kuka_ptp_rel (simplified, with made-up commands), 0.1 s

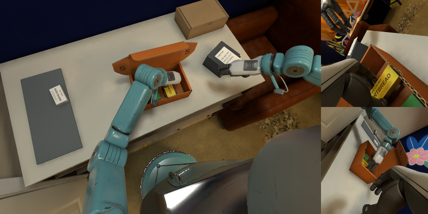R joints 28 74 -34 129 71 -43 -30, 432 -249 892, 35 -4 -94, 35 93 9, 35, tips 15 22 124, 21 72 126, 4 72 125. L joints 40 6 -43 88 41 -69 -49, 500 -37 786, 29 1 -96, -4 100 0, 35, tips 16 -19 124, 21 -69 125, 4 -69 125. Torso joints 271. Base. Camera 207 145 1454, 28 -17 -95, -30 -95 8

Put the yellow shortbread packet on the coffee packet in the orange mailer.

R: GRIP(34.7)
L: PTP_REL {A1 0.03, A2 0.01, A3 -0.05, A4 -0.02, A5 0.01, A6 0.03, A7 0.03}
L: GRIP(20.2)
L: SET_thumb({thumb_x -0.2, thumb_y 1.4, thumb_z 0.2})
L: SET_index({index_x 0.2, index_y -1.2, index_z 0.2})
L: SET_middle({middle_x -0.1, middle_y -1.0, middle_z -0.1})
